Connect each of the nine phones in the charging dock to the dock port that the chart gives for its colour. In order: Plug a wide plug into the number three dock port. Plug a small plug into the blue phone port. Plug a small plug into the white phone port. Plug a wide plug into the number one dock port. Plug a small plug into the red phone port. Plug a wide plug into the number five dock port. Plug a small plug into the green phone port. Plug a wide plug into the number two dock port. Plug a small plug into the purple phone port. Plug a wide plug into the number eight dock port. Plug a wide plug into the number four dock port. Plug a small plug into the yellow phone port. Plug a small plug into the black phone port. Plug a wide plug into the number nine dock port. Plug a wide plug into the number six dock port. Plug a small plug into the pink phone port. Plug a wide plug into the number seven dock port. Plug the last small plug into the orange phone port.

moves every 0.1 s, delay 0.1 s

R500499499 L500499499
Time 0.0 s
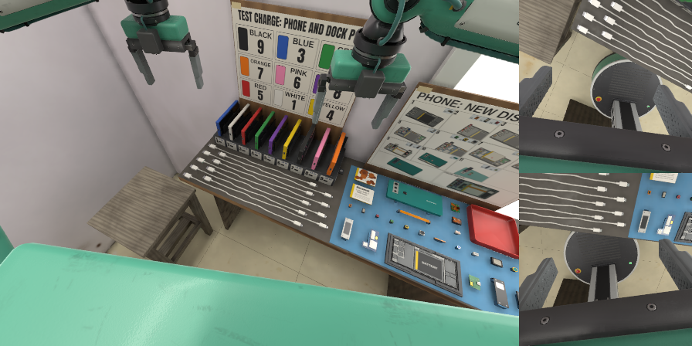C553 R544572337500600499599500487110e629528300 L451568368500600500599500487110e374527317

B499504497
B496513490
B491525481
B487537472
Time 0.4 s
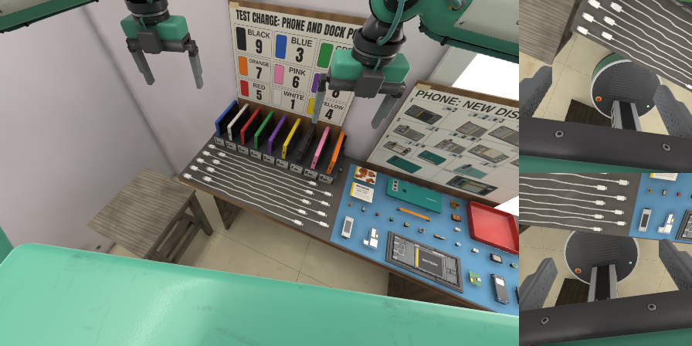C553 R544572337500600499599500487110e628528301 L450568368500600499599500487110e373527316

B485547465
R497499498 B483554459
B482558456
B482559455
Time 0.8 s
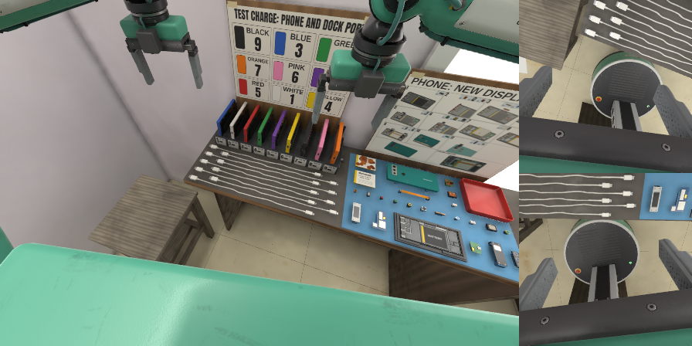C553 R544572337500600499599499487110e631528304 L450568368500600500599500487110e375527316

B483557456
B484552460
L502499499 B486545466
B488535473
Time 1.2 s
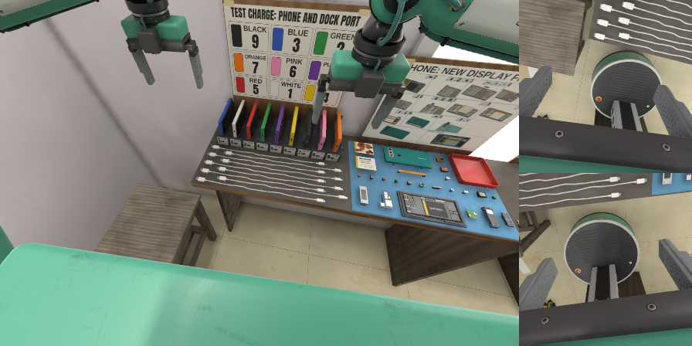C553 R544572337501600499599499487110e631528303 L451568368500600500599500487110e376527316

B492523482
B496511491
hold
hold
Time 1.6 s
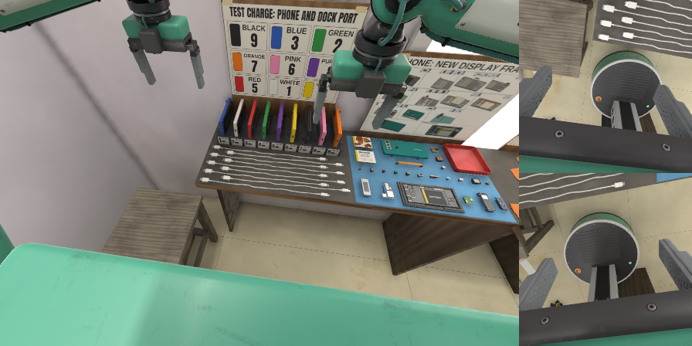C553 R545572337501600499599499487110e630528301 L451568368500600500599500487110e375527318

hold
hold
hold
hold
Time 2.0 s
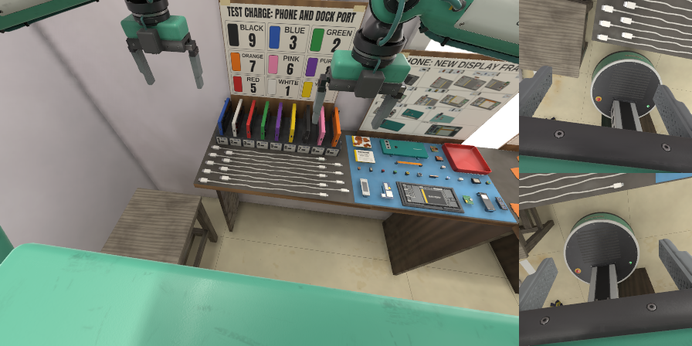C553 R544572337500600499599499487110e629528300 L451568368500600500599500487110e374527317

hold
hold
R501507504501503498460 L503507501501497502460
R500516509502506496460 L505517503503494504460
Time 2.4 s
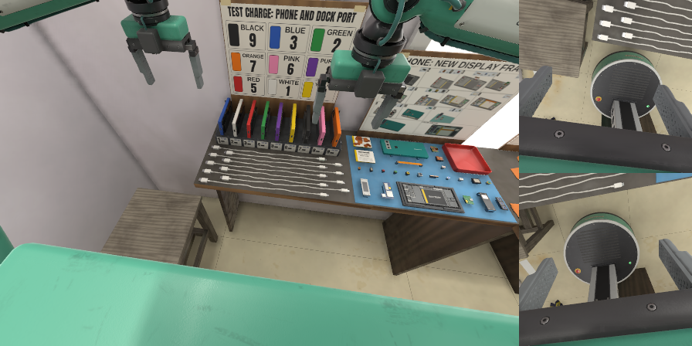C553 R544572337501600499599499486110e629528301 L451569368500600500599500488110e374527317

R499528518503511494460 L509531507505491507460
R500539525505515492460 L513542510507487510460
R500546529507517491460 L516549512510485510460e525505521
R500547531509517491472 L516551512512485509474
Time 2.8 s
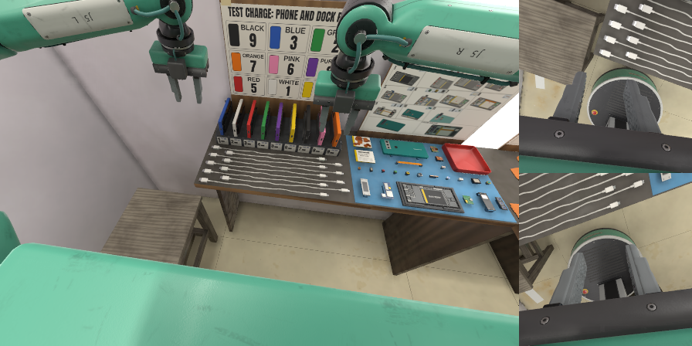C553 R544586346512599504594490468033e624531306 L455584372487599507599513505030e380529322

R500548530510517491500e476514520 L516551512513485507500
R499549531512517491500 L516552512514486505500
R499549531514516492500 L516553512515486504500
R500548531515515492500 L515552512516486503500
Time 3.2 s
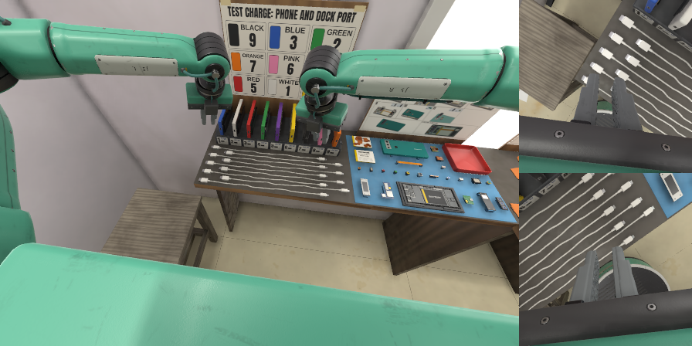C553 R544608360528595514581485444015e614537314 L462607378474594522594519529015e390534331

R502546528515515492500 L512548511516486503500
R503543523515515491500 L508544511516486502500
R506538516515515491500 L501538510516485502500
R508533511515515491500 L496532509516484503500
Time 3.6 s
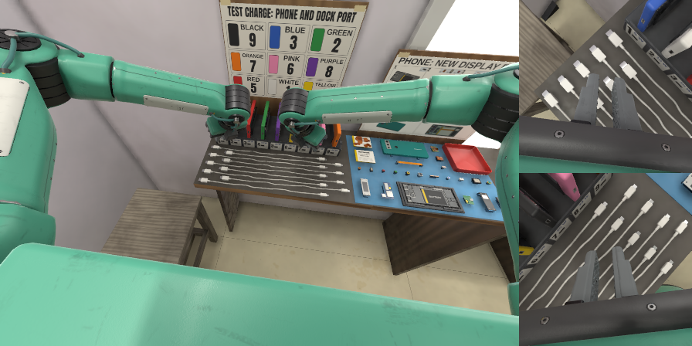C553 R545628371544586525564489424015e602547321 L466628383463586536584514553015e402544339

R509530507514515491500 L494528508516484504500
R509526506512514491500 L494525507516484504500
R507520504508511493500 L496519505512487503500
R504513502506507496500 L498512503508492502500
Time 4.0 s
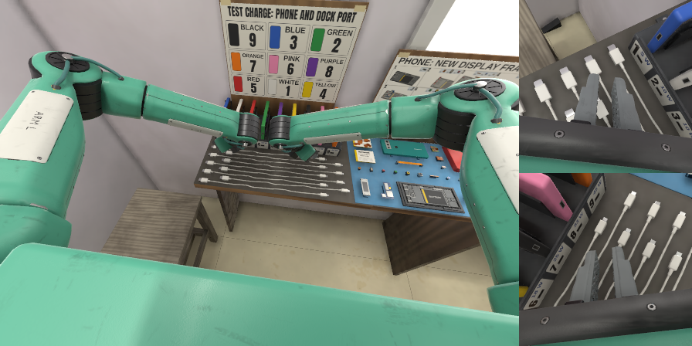C553 R549641375561574529545498411015e592557325 L464641387449574544568503573015e412554342

R502505500504503498500 L499505501504496501500
R501501498501501499500
L500498499
hold
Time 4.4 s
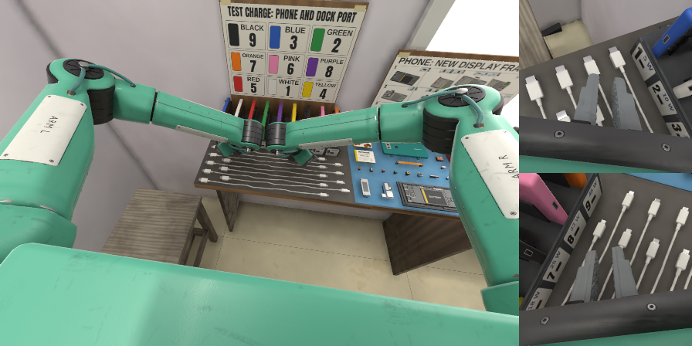C553 R549643376565571529541500409015e589560326 L463643388445571545564500577015e415558343

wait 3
L500498498
R501498498
L500498498
hold
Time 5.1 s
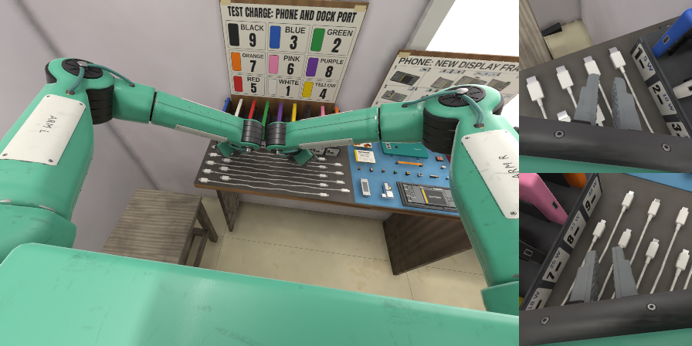C553 R549643376564571529541500409015e589560326 L463643387446571545564500577015e415557343

R500499499
hold
R502502502 L500502503
R506506506 L499506509
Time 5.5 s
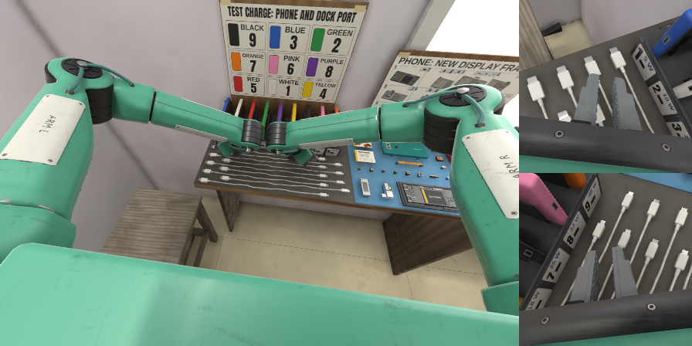C553 R550643376564571529541500409015e589560326 L463643388446571545564500577015e415557343

R509511511 L498511515
R512515515 L498516520500501499500
R512516515500500500500 L498517520
R510515512 L498516516
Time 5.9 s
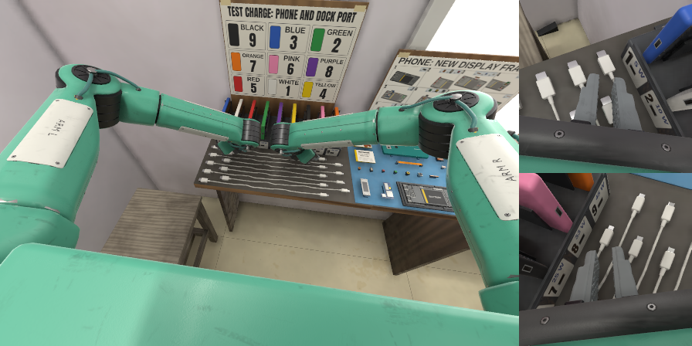C553 R554649381565571529541500409015e589563326 L462649395446571545564500576015e416560343

R507513508500500500500 L498514511
R505512503 L498512505
R502509500 L499508501
R500504499 L500504498
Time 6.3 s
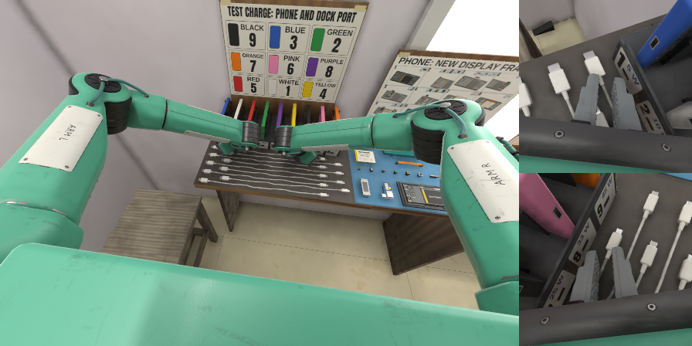C553 R557655384565571528541499409015e588567325 L461655399446571545565500576015e419564343

R500500496 L500501495
R499499491 L499500491
R499499490 L498499489
R499499491 L498499490
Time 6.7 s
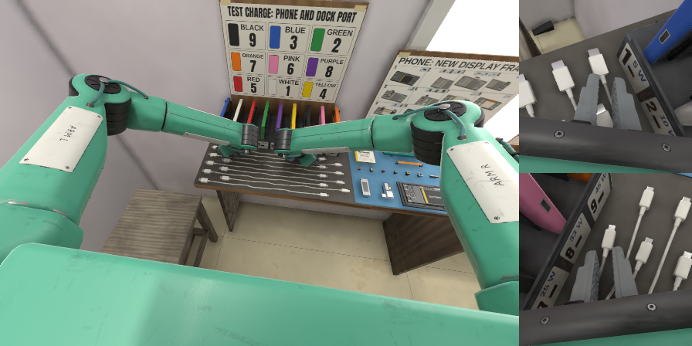C553 R556656382565571529541500409015e588567325 L461656398447571546565500576015e418565343

R500499494 L499499493500500500500
R500499497
L500499498
hold
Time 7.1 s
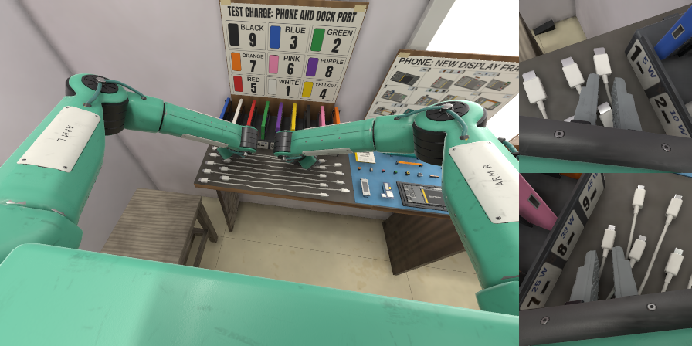C553 R556656381565571529541500409015e589567325 L460656396447571546565500576015e417565343

hold
hold
hold
L497499500500498500512
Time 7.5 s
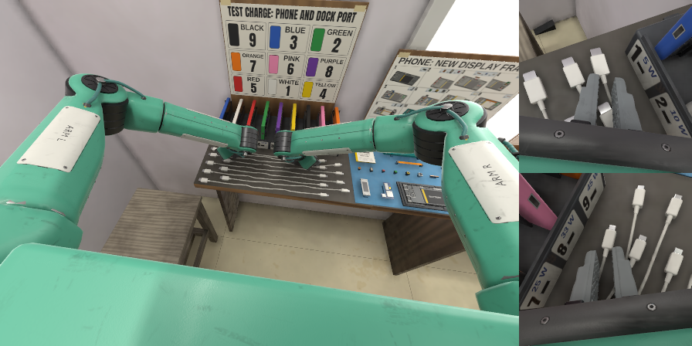C553 R556656381565571529541500409015e589567325 L460656395447571546565500576015e417565343

L493499502500495500500
L490498503500493500500
L489498503500493500500
L490499503500494500500
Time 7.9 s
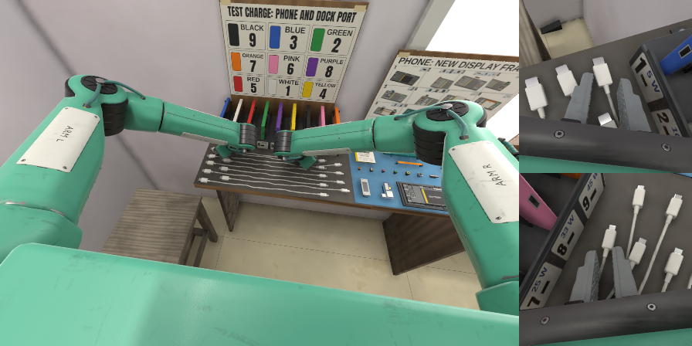C553 R556656381565571529541500409015e589567325 L457656397443571541559500581027e417565343

L493500502500496500500
L497499501
hold
hold
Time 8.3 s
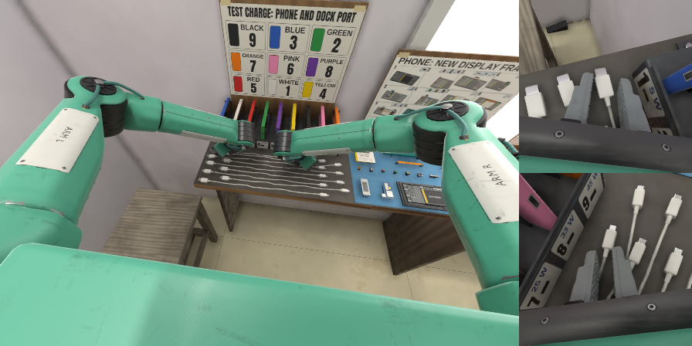C553 R556656381565571529541500409015e589567325 L455656398441571538555500584027e416566343

R500499499500500500508 L500499500500500500473
hold
hold
hold
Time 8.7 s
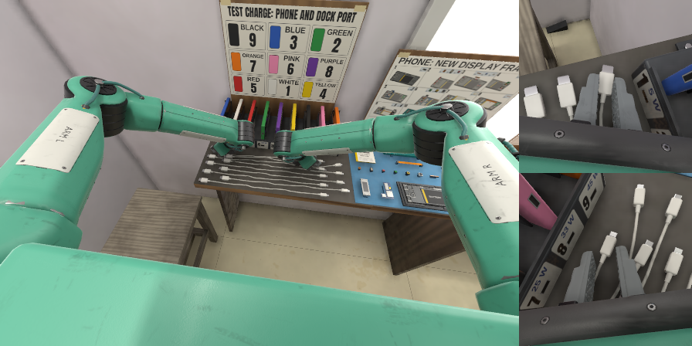C553 R556656381565571529541500409023e589567325 L454656398441571538555500584015e416566343

R501499499
R505498499500504500500
R509498499500509500500
R511499499500512500500
R512500499500512500500
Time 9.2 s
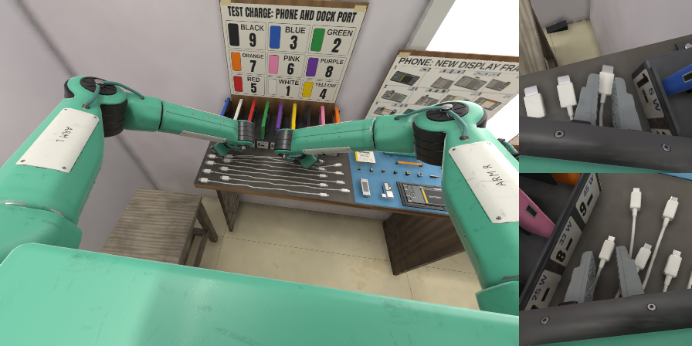C553 R558655381566571524535500406023e589568325 L455656398441571538555500584015e416566343

R509499499500508500500 L501498499
R504499499500504500500 L502496498
L504493498
L504493498
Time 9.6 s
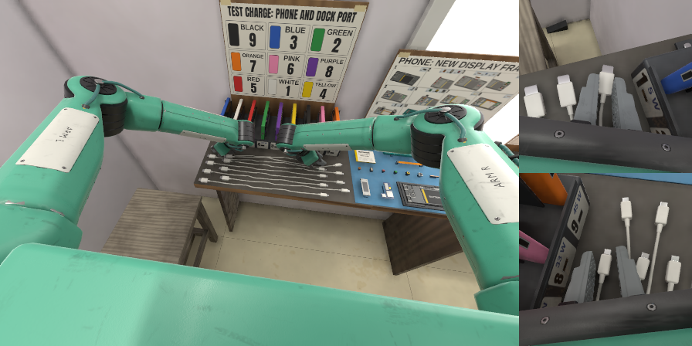C553 R561656381569571516523499403023e589569325 L455655398441571538555500584015e416565343

L503495499
hold
hold
hold
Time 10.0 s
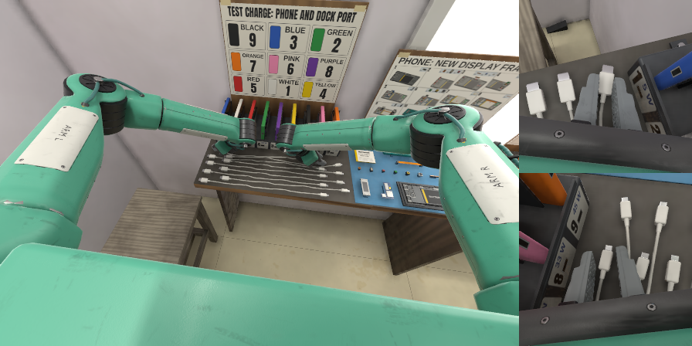C553 R561656381569571516523499403023e589569325 L456654398441571538555500584015e417565343

R501499499500500500477
L500499498
hold
hold
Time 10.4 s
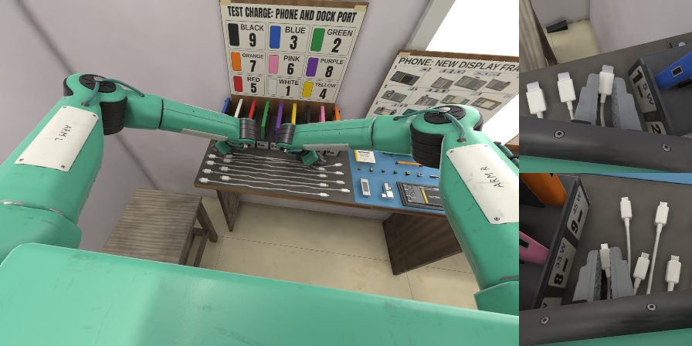C553 R561656381569571516523499403011e589569325 L456654397441571538555500584015e417565343

R500498499 L500497499
R499494498 L501494499
R497489497500498501500 L502488495501502500500
R495485496500494502500 L503483490501506500500
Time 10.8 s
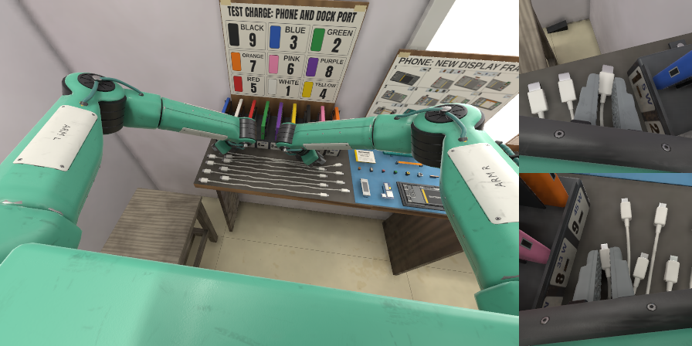C553 R561654380569571516523499403011e589569325 L456652397442571539555500583015e416564343

R491483494498487505500 L504481483500512500500
R486485492496478509500 L505481474500520501500e482479496
R484488490495472513500 L508482468500527501500
R482490489494470517500 L512484467500531500500
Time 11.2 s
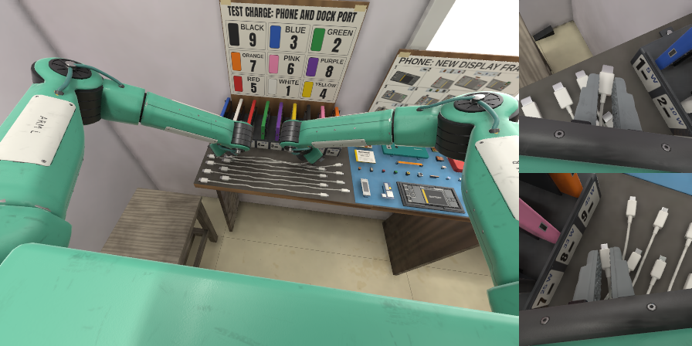C553 R556648378556578529547499412011e596562323 L459644389452571552573500568015e410556342

R481491490493470521500 L520488474500532500500
R480491490493471524500 L530492485500533500500
R481492490494474527500 L540496497500532500500
R482492490496477529500 L546499506500532500500
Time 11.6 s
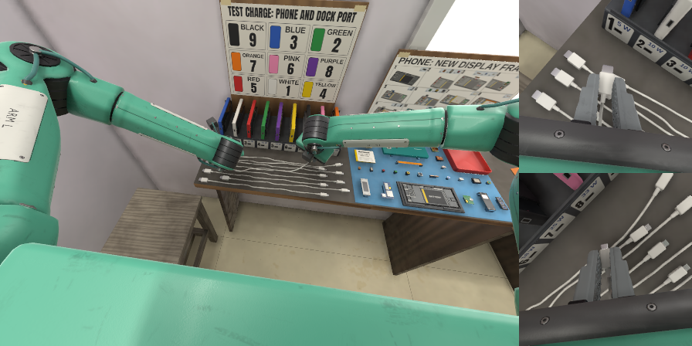C553 R547644374513593536579512439011e614557316 L469640380482571568597500525015e402549339

R482492490498479530500 L544504512501528500500e514497505
R481491490500480530500 L535508517501521499500
R480491493503483529500 L523514520500513499500e509512504
R480491497506487527500 L511519521e502526502
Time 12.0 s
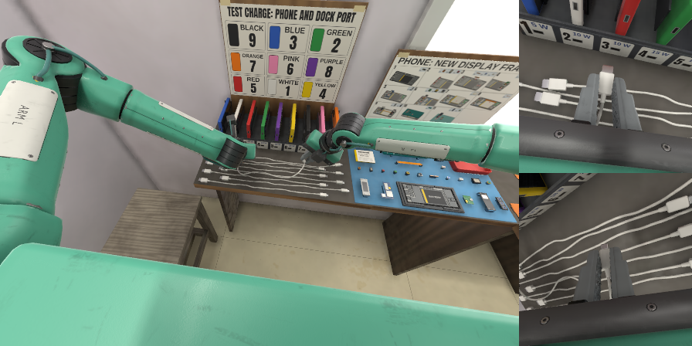C553 R539641369462588529581547465011e630562303 L486643386508571570599500488015e406548341

R480491502508490526500e508517489 L504520517e502526501
R480492506510492524500e505538485 L500516510500500500500
R480490508512496522500e502551482 L500509505
R482493507513500520500 L499505501
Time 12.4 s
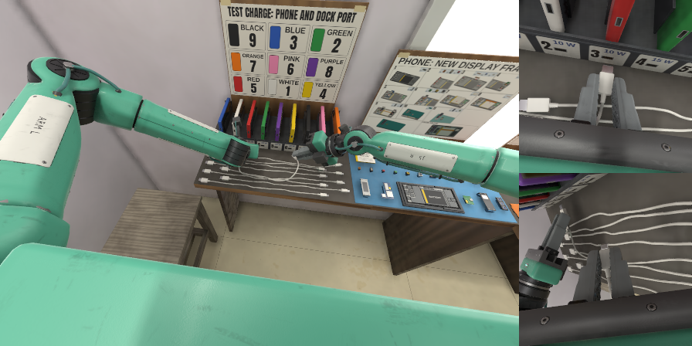C553 R530637371429563531561578484011e636572295 L488651392511571570599500485015e408556341

R481491508512504518500
R479492508511508518500 L499500499
R479491508510513518500
R479490508508518518500
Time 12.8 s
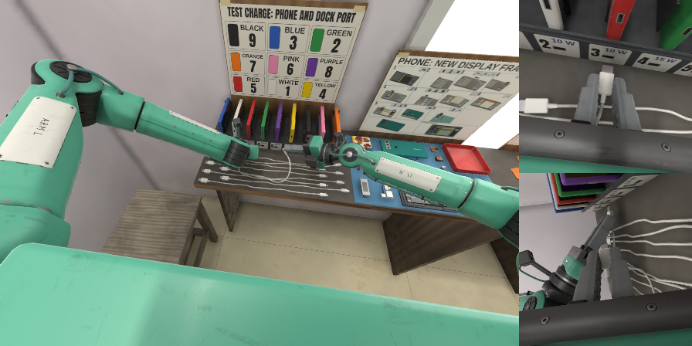C553 R521634375418534546536593495011e634592289 L488652393510571570599500485015e408557342

R479489507507520519500e486491522
R480489507507522518500e480506518
R484493505505521515500e478520510
R490495503504516511500e482519505
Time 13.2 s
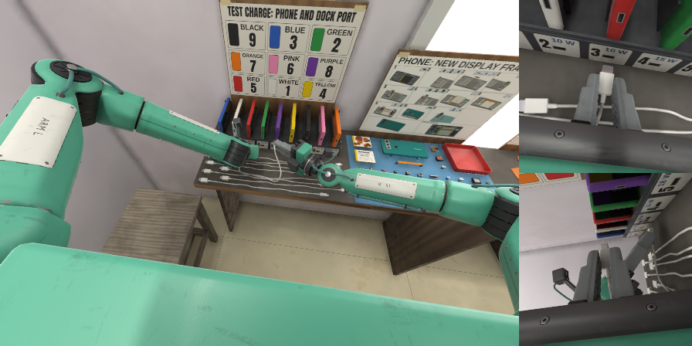C553 R513630378431508572509600497011e628593295 L488652393510571570599500485015e408557341

R494496501503509507500e487514503
R498497500501504503500e494507501
hold
hold
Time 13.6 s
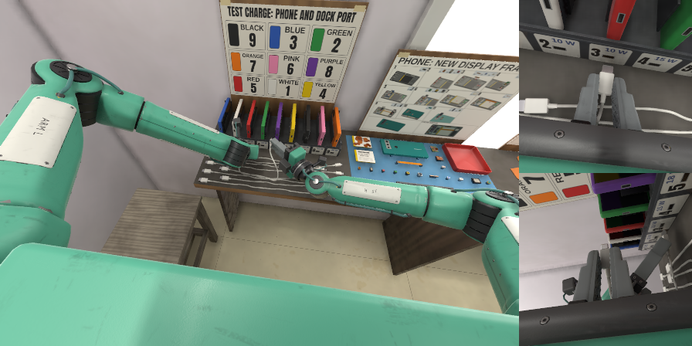C553 R511629379440500580500600500011e623599296 L488652393510571570599500485015e408557342

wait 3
R499499500
hold
R499498499
hold
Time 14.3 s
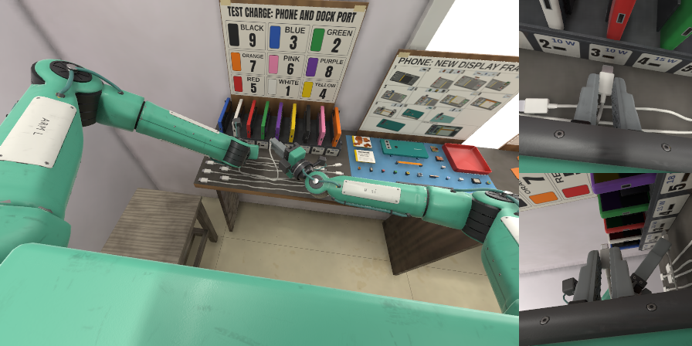C553 R511629380440500580500600500011e623599296 L488652393510571570599500485015e408557342

hold
hold
L500499501
L500499502499499500500
L500500502
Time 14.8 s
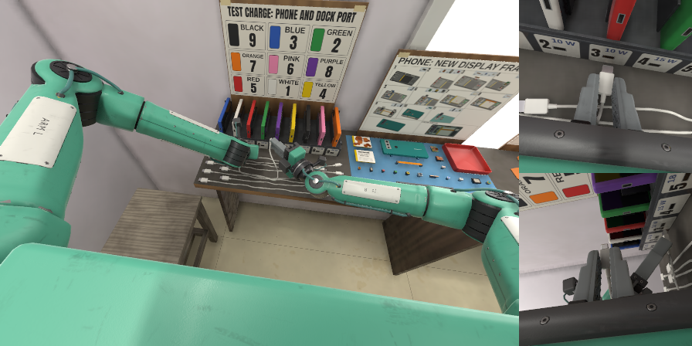C553 R510628380440500580500600500011e623599296 L488652393510571570599500485015e408557342

L501500503
L501500503
L500499503
L500498504
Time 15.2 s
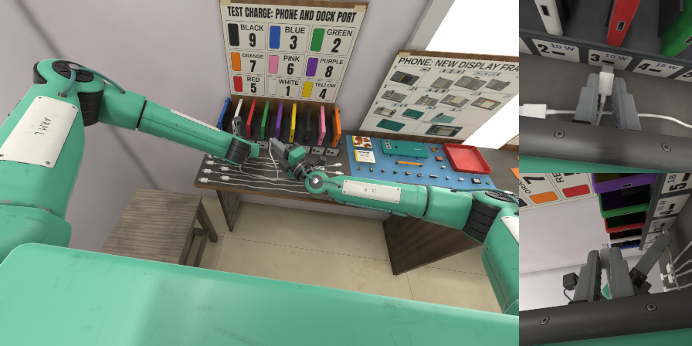C553 R510628380440500580500600500011e623599296 L488652395510572569599500486015e409557342

L501498504
L501499504
L501499504500500500500
L500499506
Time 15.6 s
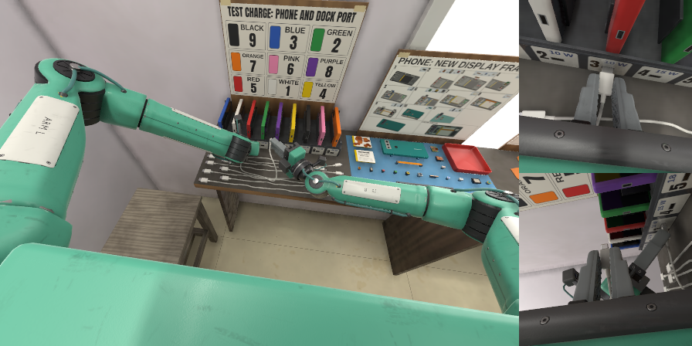C553 R510628380440500580500600500011e623599296 L488652396510572569599500486015e410557342

L500499507
L499498508
L499498509
L499498509
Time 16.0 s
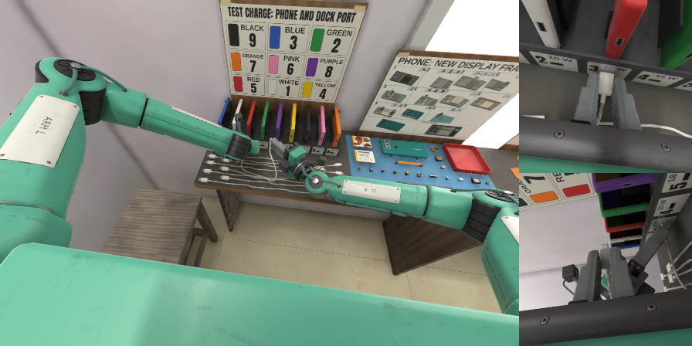C553 R511628380440500580500600500011e623599297 L489652398510572568599500486015e410557343

L499498511
L498498514
L498498516
L498497518
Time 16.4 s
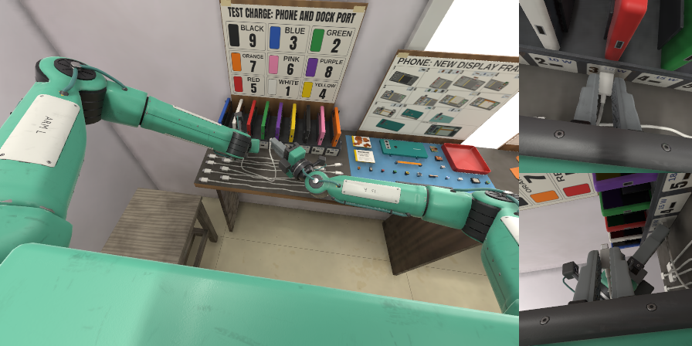C553 R511628380440500580500600500011e623599297 L489652399510574567599499486015e411557343

L497497520
L500500500500500500500
hold
hold
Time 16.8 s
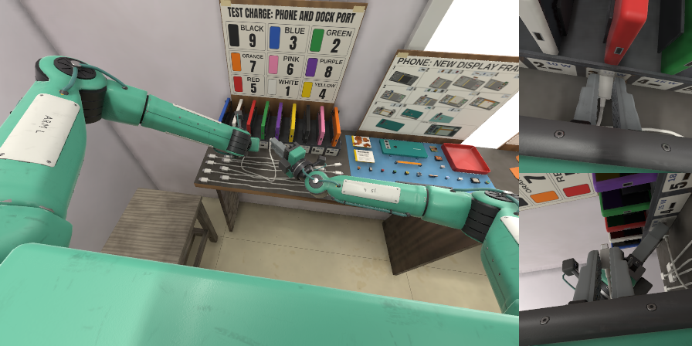C553 R510628380440500580500600499011e623599297 L489652400510575566599499485015e411556343

hold
hold
hold
L500500499500500500512
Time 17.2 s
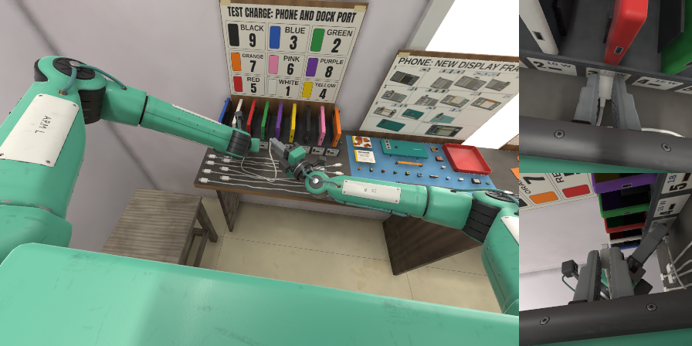C553 R510628380440500580500600500011e623599296 L489652399510574566599499485015e410556342

hold
hold
hold
L499498498
